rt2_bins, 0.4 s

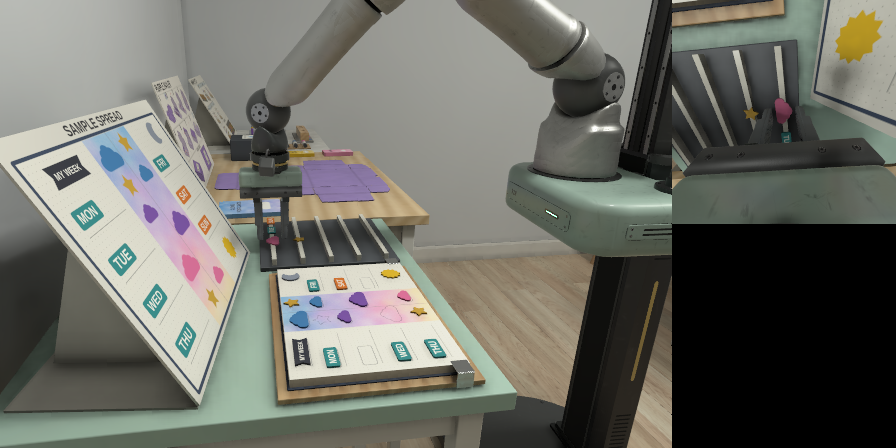R 618 -11 40, 0 0 -100, 100 4 0, 33. Base. Camera 602 855 356, -11 -94 -33, -99 12 1

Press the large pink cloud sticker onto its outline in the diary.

0 128 128 124 128 128 128 179 128 128 128
